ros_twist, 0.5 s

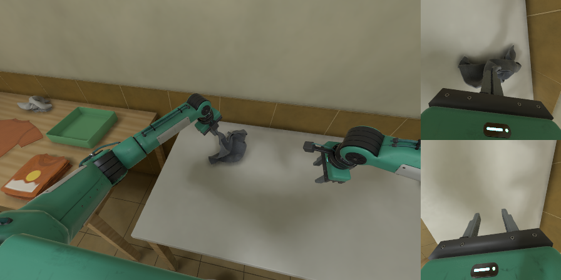R 553 -270 1022, 29 2 -96, 95 5 29, 50. L 746 119 952, 32 -24 -91, 73 -56 40, 3. Base. Head 12 46. Camera 135 15 1544, 68 14 -72, 20 -98 0

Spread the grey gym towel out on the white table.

right_twist: {linear: {x: 0.000, y: 0.000, z: 0.000}, angular: {x: 0.00, y: 0.00, z: 0.00}}
right_gripper: {position: 0.050}
left_twist: {linear: {x: -0.048, y: -0.028, z: 0.129}, angular: {x: 0.01, y: 0.00, z: 0.28}}
left_gripper: {position: 0.004}
cmd_vel: {linear: {x: 0.000, y: 0.000}, angular: {z: 0.000}}
head: {pan: 0.00, tilt: 0.00}
